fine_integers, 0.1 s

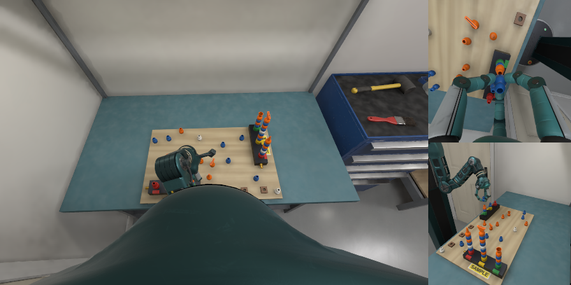R 356 75 182, 1 -1 -100, -96 26 -1, 18, tips 0 -17 151, 16 9 150, -15 8 150. Base. Camera 97 -3 839, 51 -3 -86, -5 -100 0
35554,7457,18171,19042,-24967,208,1790,0,-1686,15058,1566,904,15043,-1456,840,15039,0,0,0

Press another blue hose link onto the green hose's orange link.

35394,8009,17717,19274,-24786,32,1910,0,1053,13348,-1712,-1025,12380,1876,-1062,12356,-17,-1,-3
